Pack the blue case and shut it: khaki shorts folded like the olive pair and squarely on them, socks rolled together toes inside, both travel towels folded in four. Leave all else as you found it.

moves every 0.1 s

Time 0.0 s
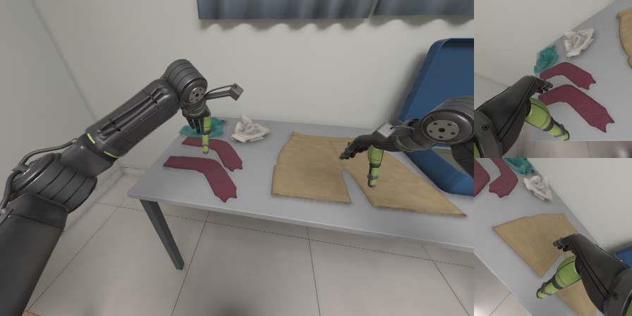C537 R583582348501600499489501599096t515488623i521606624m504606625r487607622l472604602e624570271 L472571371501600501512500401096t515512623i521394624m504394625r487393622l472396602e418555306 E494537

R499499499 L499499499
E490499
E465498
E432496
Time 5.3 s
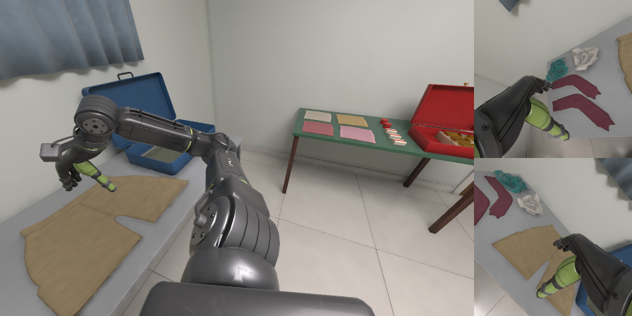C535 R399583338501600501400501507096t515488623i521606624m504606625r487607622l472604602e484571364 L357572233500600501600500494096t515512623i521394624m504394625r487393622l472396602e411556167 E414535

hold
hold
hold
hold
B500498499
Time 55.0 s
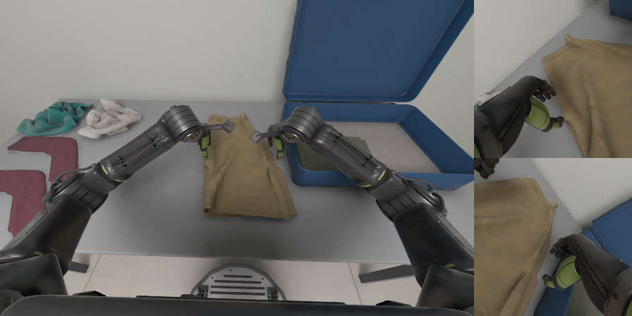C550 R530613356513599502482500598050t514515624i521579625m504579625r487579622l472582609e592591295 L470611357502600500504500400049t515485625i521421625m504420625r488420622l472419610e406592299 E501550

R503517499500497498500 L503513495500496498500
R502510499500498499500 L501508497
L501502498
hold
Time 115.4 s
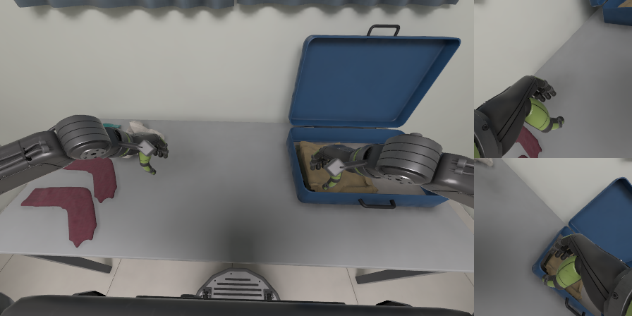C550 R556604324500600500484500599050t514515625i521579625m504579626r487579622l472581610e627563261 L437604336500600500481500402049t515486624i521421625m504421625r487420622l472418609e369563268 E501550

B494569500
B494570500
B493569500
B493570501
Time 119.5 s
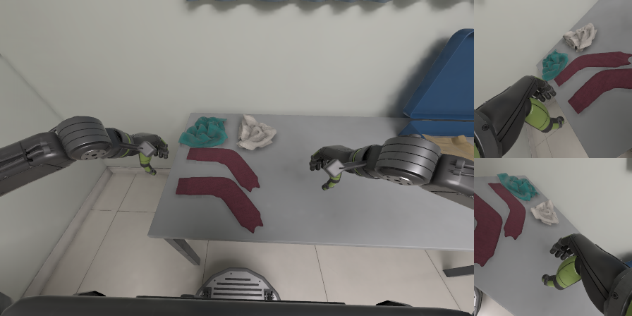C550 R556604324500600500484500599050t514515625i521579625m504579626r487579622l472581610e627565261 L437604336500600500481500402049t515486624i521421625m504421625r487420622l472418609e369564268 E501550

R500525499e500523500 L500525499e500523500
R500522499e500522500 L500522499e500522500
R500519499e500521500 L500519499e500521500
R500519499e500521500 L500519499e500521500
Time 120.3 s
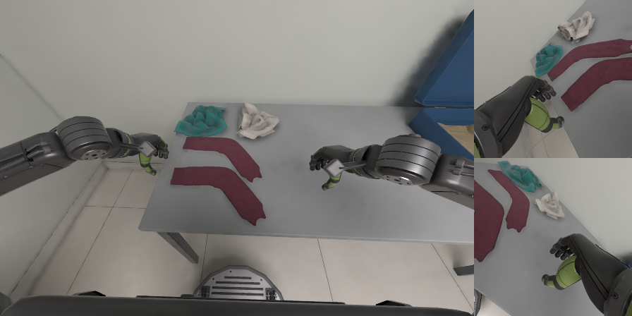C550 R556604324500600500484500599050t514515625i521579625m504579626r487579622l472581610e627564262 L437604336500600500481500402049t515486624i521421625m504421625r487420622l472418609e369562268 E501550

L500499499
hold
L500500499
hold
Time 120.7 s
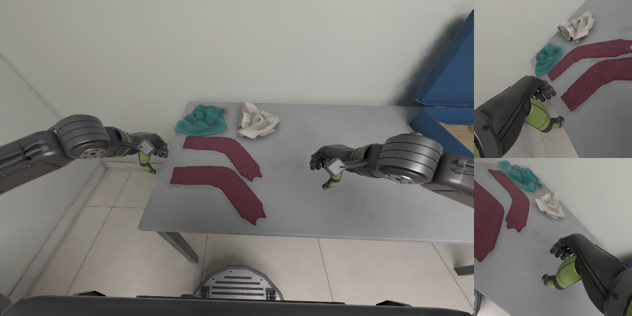C550 R556603324500600500484500599050t514515625i521579625m504579626r487579622l472581610e627563262 L437604336500600500481500402049t515486624i521421625m504421625r487420622l472418609e369562268 E501550

R496500501500499500500i500499500 L500500504l501501500
R489501505500498500500 L501502512500499500500
R480504511500496500500t501501500m500499500r500499500l500499500 L502504524t500499500i500501500m500501500r500501500l500502500
R470507516500494500500i500499500 L503508535500498500500
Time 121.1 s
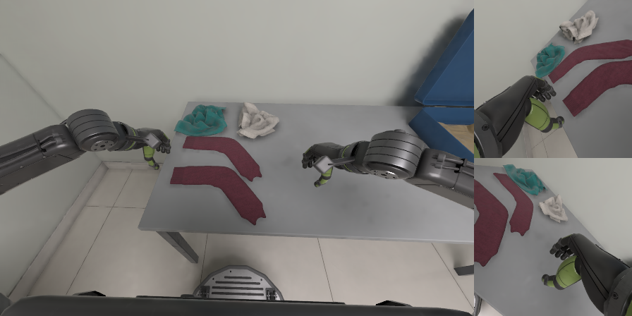C550 R550605328500600500480500598049t515515625i521579625m504579626r487579622l472581610e625566268 L437605344500600500482500402048t515485624i521422625m504421625r487421622l472419609e370564273 E501550

R465510520500493500500t500503499r500498500l500498500 L503511542500497500500t500497500r500502500
R464512521500492500500t500509499i500496500m500498499 L503512543500497500500t501490499i500504500m500502500l500501500
R465513521500492500500t500503500i500499500l500498500 L503513542501498500500t500497500i500501500m500501500r500502500l500501500
R466514520501492500500t501509499i500495499m500496499 L504514541501498500500t500490499i500506500m500504500
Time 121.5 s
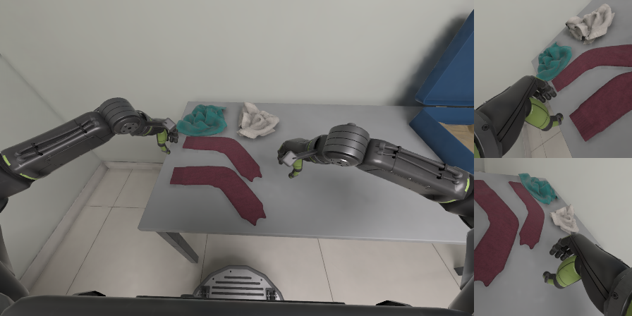C550 R535611336500600499469501595041t515521624i521576625m504577625r487577622l472579610e614574283 L438611362501600500486500401040t515479624i521424625m504423625r487423622l472421609e378569284 E501550

R467515521501492500500t500497500i500499500m500498500r500498500 L504516540501497500500t499503500i500501500m500502500r500502500l500502500
R469517522501492500500 L505517540501497501500
R471518523500492500500e476509520 L505519540501498501500t500505501i500498500e525507524
R472520523500493501500e476508518 L505520539501498500500
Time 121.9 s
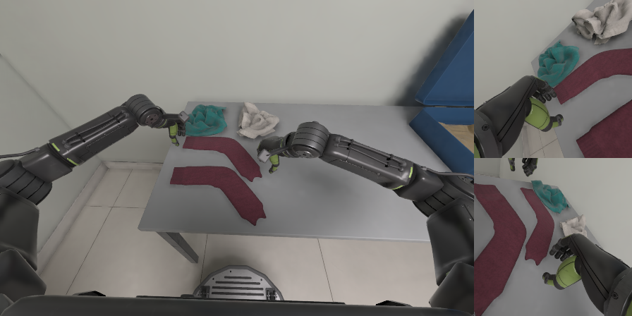C550 R523618345501600499458501591041t515519624i521575625m504575625r487576622l472578610e603580293 L440618378500600499489499401041t515481624i521425625m504425625r487424622l472422609e388574295 E501550

R474521523501493501500 L505521537501498500500
R476524523501493500500 L505524536501498500500
R479523522501494500500 L505523532501498500500
R485519517501496501500 L504519524
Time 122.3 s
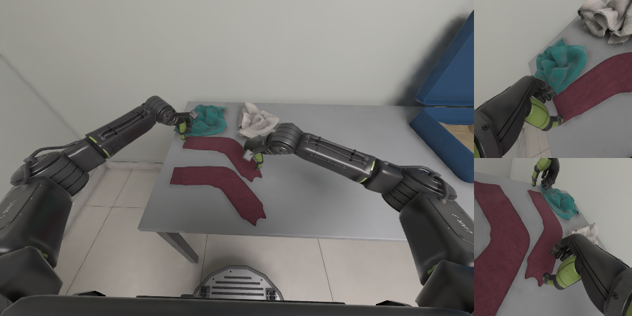C550 R511629356501600499449501586042t515518624i521575625m504575625r487576622l472578610e592584299 L442629395500600499492499400041t515481625i521425625m504425625r487424622l472422609e401577303 E501550

R491512510501497501500 L503512514
R496504504 L501504505
hold
hold
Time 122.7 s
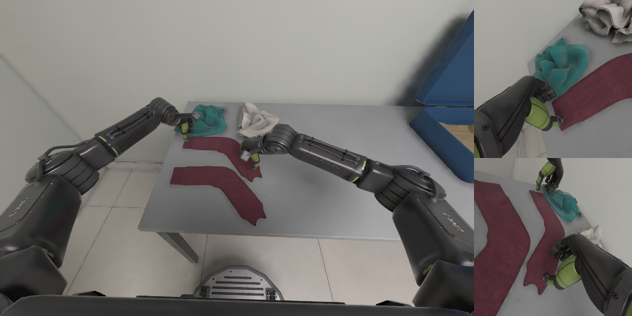C550 R509631358500600500447500585042t515518624i521575625m504575625r487576622l472578610e589586300 L442631398500600500492500400041t515481625i521425625m504425625r487424622l472422609e405578305 E501550

L501499499
R501502499 L501502499
R501507499 L501506498
R501510499 L501509498
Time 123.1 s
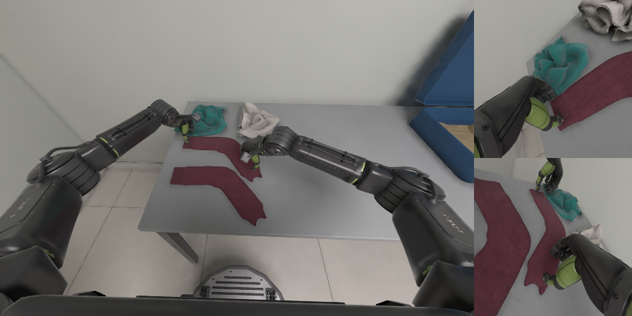C550 R509633358500600500447500585042t515518624i521575625m504575625r487576622l472578610e589586300 L443633397500600500492500400041t515481625i521425625m504425625r487424622l472422609e405579305 E501550

R500511498 L502510498
R500512499 L502510498
R500513499 L502511497
R500510499 L501508497
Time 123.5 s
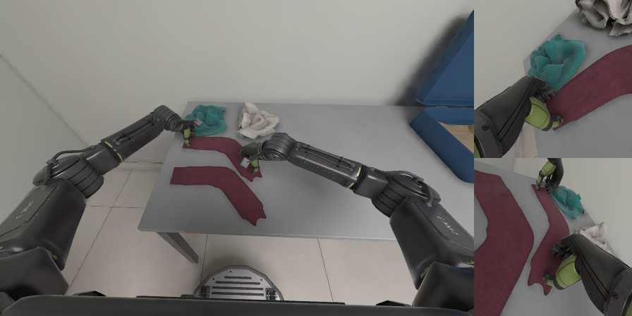C550 R509639358500600500447500585042t515518624i521575625m504575625r487576622l472578610e589589299 L443639397500600500492500400041t515481625i521425625m504425625r487424622l472422609e406582305 E501550

L500503498
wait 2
R501499499
hold
L500499499
R500501499 L500501499
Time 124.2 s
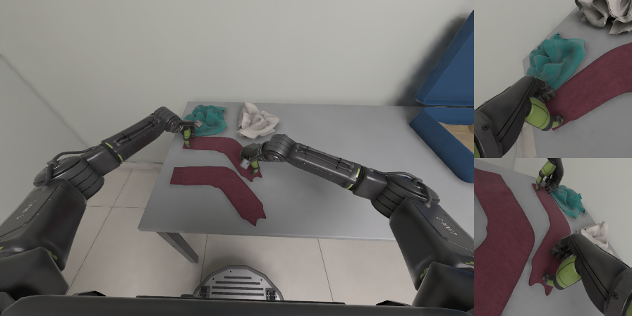C550 R509640358500600500447500585042t515518624i521575625m504575625r487576622l472578610e589590298 L443639397500600500492500400041t515481625i521425625m504425625r487424622l472422609e406582304 E501550

R500502499 L500502499
R500503499 L501502499
R501502500 L501503499
R501502500
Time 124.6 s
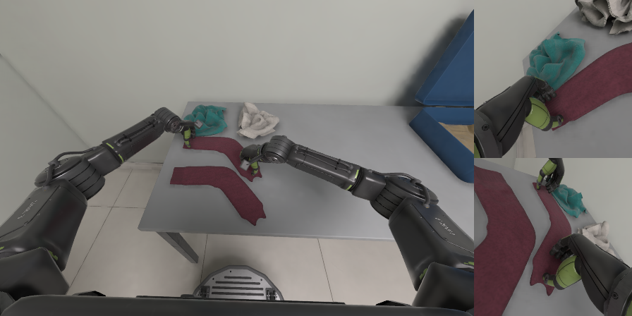C550 R509641358500600500447500585042t515518624i521575625m504575625r487576622l472578610e588590298 L443639397500600500492500400041t515482625i521426625m504426625r487424622l472422609e407582305 E501550

R500503499 L500503498i500499501m500499501
R500503499 Lm500498501
R500504499
Rm500501501 L500504499i500498500
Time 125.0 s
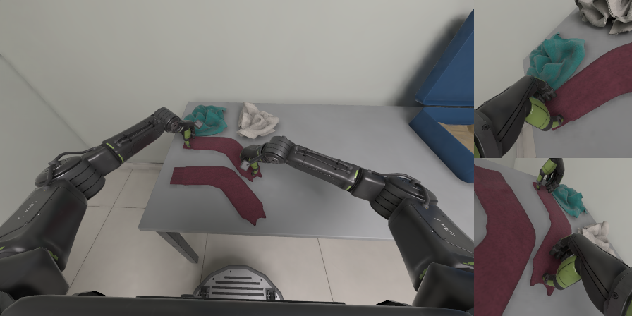C550 R509642358500600501447499585042t515518624i521575625m504575625r487576622l472578610e588591299 L443639397500600501492501400041t515482625i521426626m504425625r487424622l472422609e406582305 E501550

Rt500501501
Rm501501501
Rm501502501
R501504499i500501501 Lm500497500
Li500498500
Lm500497501
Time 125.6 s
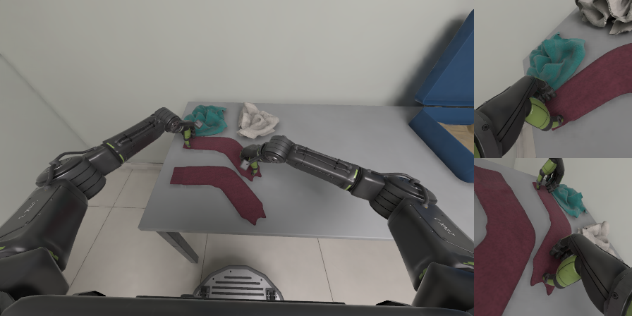C550 R509641359500600500447500585042t515518625i521575626m505575625r487576622l472578610e588591299 L443639398501600501492501400042t515482624i521425626m504424625r487424622l472422609e407582305 E501550

Ri500501500 Li500497501
Lt500499499
hold
R501503499499500499500m499502500 L500504498
R501503499498500499500t501501499 Lm500499501
Lt500501501
R500503499499500499500t500504499i500498499m500500501r500494500l500493500 L500503498t500498500i500503499m500501500r500506500l500506500
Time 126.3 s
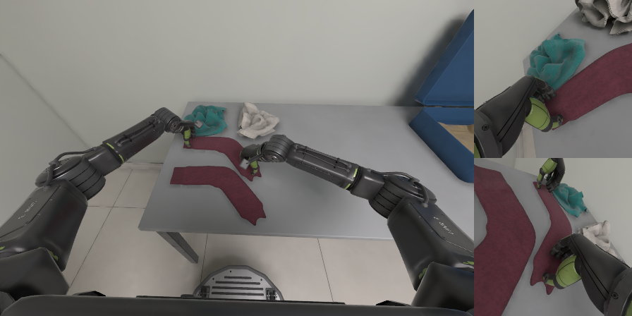C550 R509641359500600499447501585041t515519624i521575626m504576625r487576622l472578610e588590299 L443639398501600501492501400041t515481624i521425626m504424625r487424622l472422609e407583305 E501550

Rt500509499i500495499m500498500 Lt501488498i500508498m500503499r500507500l500507500
Rt501515497i500491498m500496499 Lt502480496i500513498m500506499
Rt501517496i500490498m500496499 Lt501482496
Rt501516495i499490498m500495499r500498500l501498500 L501503497t501486496i500509498m500506499r500503500l500503500
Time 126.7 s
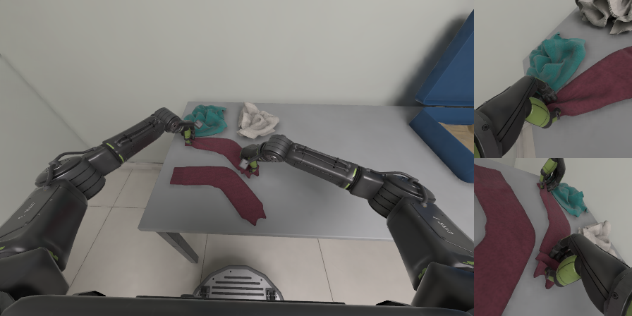C550 R509642358501600499447501585021t516533621i521567624m504572624r487570622l472572610e587590299 L443640397501600501492501400016t516464621i521436624m504430624r487431622l472429609e407582305 E501550

R501502497t500507499i500495500r500497500l501497500 Lt500496500i500505500m500504500r500505500l500505500
R501503498t500499502i500499501m500498501r500496500l500496500 Lt499503502i500501500r500505500l500505500
Rt499494503i500501501r500496500l500496500 Lt499507503i500499501m500501501r500505500l501505500
R501503498t499494502m500499501r500496500l500496500 L500503498t499506502m500501501r500504500l501504500
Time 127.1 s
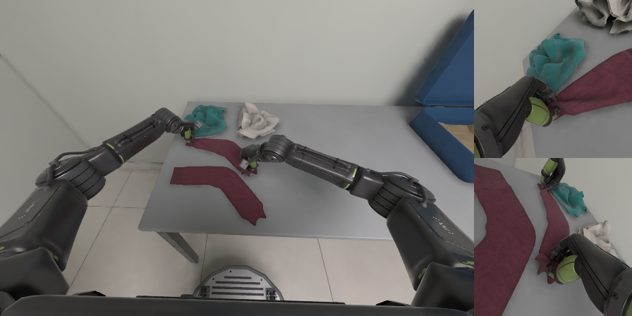C550 R509642359501600499447501585012t516538622i521562624m504568624r487566622l472567610e587590299 L443640397500600501492501400011t516463622i521439624m504434624r487437622l472435610e407583305 E501550

Rt499495502r500497500 L500504498t499505502i500499501
Rt500495501i500502501 Lt500504501
Rt500496501m500500501l500499500 Lt500504501r500502500l500501500
R501504498t500496501i500502501 Li500498501r500501500
Rt500495501i500504501m500501501r500502500l500503500 Lt500505501i500495501m500498501r500496500l499497500
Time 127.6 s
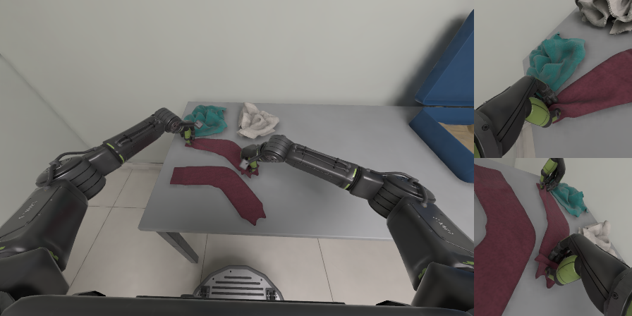C550 R509642359501600499447501585018t515532623i521563624m504567624r487563622l472564610e587590299 L443640398501600501492501400015t515468623i521440624m504435624r487440622l473438610e407583305 E501550

R501504498t500493501i500506501m500502501r500506500l500506500 Lt500507501i500492501m500496501r500491500l500492500
Rt500493501i500507501m500503501r500507500l500507500 Lt500508501i500491501m500495501r500491500l500491500
Rt500494501i501506501 L500504498t500508501i500492501
R501503499t500495501i501506501m500503501 Lt500507501i500493501m500496501
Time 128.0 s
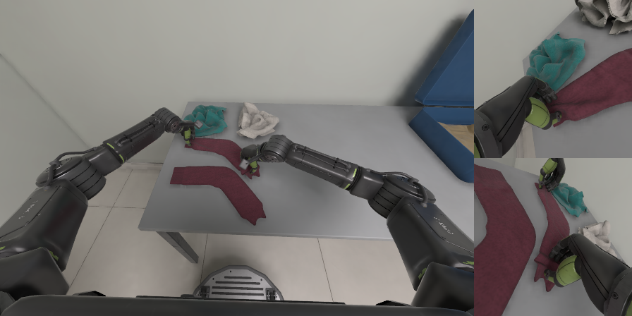C550 R509642359501600499447501585026t515526624i521567625m504568624r487570622l472571610e587590299 L443640398501600501492501400025t515473624i521433625m504432625r487431622l473429610e407583305 E501550

Rt500499501i500502501m500500501r500499499l500499500 L500504498t500502501i500496501m500498501r500503500l500503500
Rt500503500m500501501r500494499l500494500 Lt500494499i500501500m500501500r500506500l500505500
Rt500510498i500497500m500499500 L500504498t501486497i500506499m500503499
Rt501515496i500495499m500497499r500495500 Lt502479494i500510498m500505499
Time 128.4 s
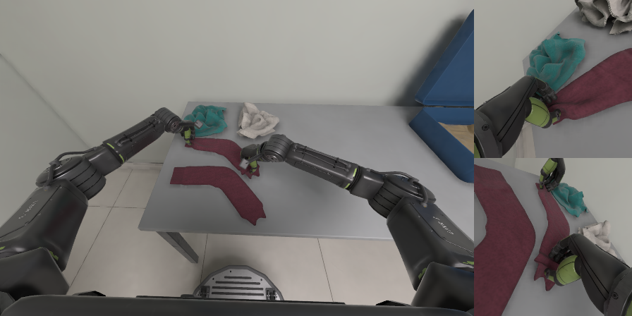C550 R509642359501600499447501585021t515531623i521566625m504567625r487565621l472566610e587590299 L443640398501600501492501400016t515466622i521435624m504433624r487436622l472433610e407583305 E501550

Rt501517495i500492498m500496499l500498500 Lt502478493i500512497m500505499
Rt501513496i500492498m500496499 Li500509498m500505499r500501500l500502500
Rt501514495i499491498m500495499r500499500l500498500 Lt501490496i500507498m500505499r500502500l500503500
Rm500496499r500498500l500498500 Lt501493497r500503500l500504500
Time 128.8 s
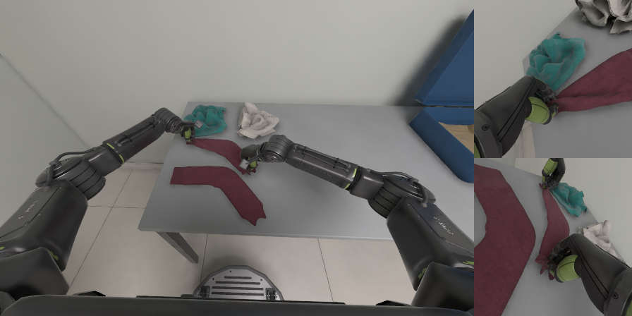C550 R509642359501600499447501585001t516545620i521560624m504562623r487563621l472564610e587590299 L443640397501600501492501400000t517454619i521439624m504438623r487438622l472436610e407583305 E501550

R501503497t501506498m500497500r500497500l500497500 Lt500497499i499506499m500502500r500503500l500503500
R501503498t500502500i500496500r500497500 Lt500501501i499504500m500501501l500502500
Rt500498501i501498500m500499501l500498500 L501504498t499504502i500502500m500500501r500502500l500502500
R501504498t500496502i501499500r500498500l500498500 Lt499505502i500501500l500502500
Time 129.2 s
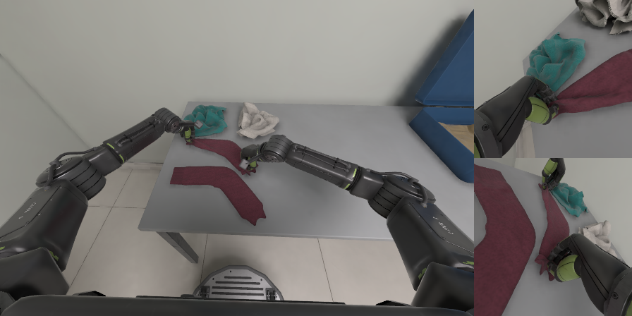C550 R509642359501600499447501585001t516543621i521559624m504561624r487559621l472561610e587590299 L443640398501600501492501400002t516458621i521441624m504440624r487441622l472439610e407583305 E501550

L500504497t500504502r500502500
Rt499494502i500501501m500501501r500501500l500501500 Lt500503502
Rt499494502i500503501m500502501r500499500l500499500 Lt500497499i500502500m500501500
Rt500502500i500499500m500500501 Lt501488495i500507498m500503499l500501500
Rt501511496i500496498m500498499 Lt501486494i500508498m500504499
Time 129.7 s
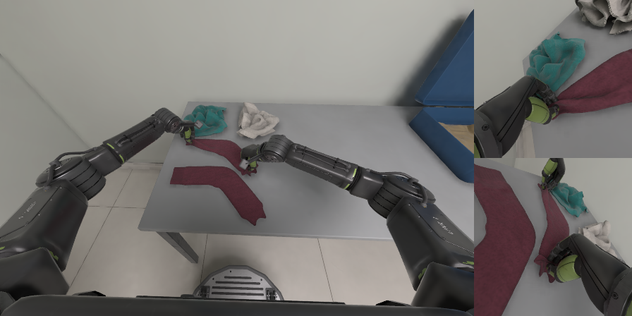C550 R509642359501600499447501585004t516540622i521559624m504561624r487558621l472560610e587590299 L443640398501600501492501400001t516457621i521442624m504441624r487443622l472440610e407583305 E501550

R501503498t501512495i500495498m500497499 Lt501490496i500506498r500501500
R501503498t502516493i499491497m500495499r500499500 Lt502485494i499509497m500504499
R501503498t502517492i499490497 Lt502483493i499511497m500504499l500501500
Lt502483492i500511496m500504499r500501500
Rt502518491i500489496m501495498r500499500l501499500 Lt503482492i500512496m500505499r500502500l500502500
